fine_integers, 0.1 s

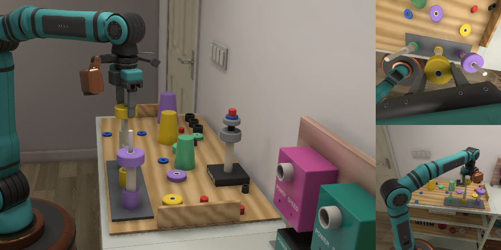R 643 -128 1076, 0 0 -100, 81 -58 0, 55. Base. Camera 1163 -1150 1436, -29 90 -33, 95 32 4
64276,-12829,107606,-27935,-14333,55,5493,0,0,0

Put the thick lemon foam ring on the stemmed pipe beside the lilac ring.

64306,-12777,107057,-27943,-14337,5,5172,-12,19,-1
